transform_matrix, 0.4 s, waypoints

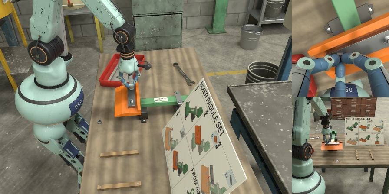R 363 -14 124, 1 0 -100, -59 -81 0, 6, tips 0 -10 144, 10 5 145, -10 5 145. Base. Camera 683 -879 783, -22 75 -62, 97 24 -4
matrix: 0.809 -0.588 0.007 0.363 -0.588 -0.809 0.000 -0.014 0.005 -0.004 -1.000 0.124; gripper: 0.006; thumb: 0.000 -0.010 0.144; index: 0.010 0.005 0.145; middle: -0.010 0.005 0.145
base: 0.000 0.000 0.000

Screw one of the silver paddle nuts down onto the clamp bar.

matrix: 0.814 -0.581 0.007 0.363 -0.581 -0.814 0.000 -0.014 0.005 -0.004 -1.000 0.124; gripper: 0.005; thumb: 0.000 0.003 0.136; index: -0.009 -0.006 0.130; middle: 0.009 -0.005 0.130
